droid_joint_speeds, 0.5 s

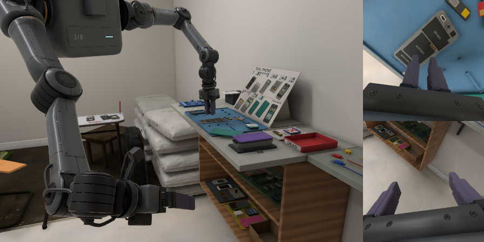R joints 47 3 79 28 -62 -97 86, 592 -242 60, 14 84 -52, 92 8 37, 94. L joints 12 95 -55 111 -46 -14 13, 270 532 58, 5 6 -100, 100 -2 5, 20. Torso joints 537. Base. Camera 918 -653 412, -55 78 -28, 82 57 -3

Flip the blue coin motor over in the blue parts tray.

[0.00, 0.00, 0.00, 0.00, 0.00, 0.00, 0.00, 0.00, -0.18, -0.01, -0.13, 0.37, 0.31, -0.58, -1.12, 0.79, 0.000, 0.000, 0.000, 0.000]
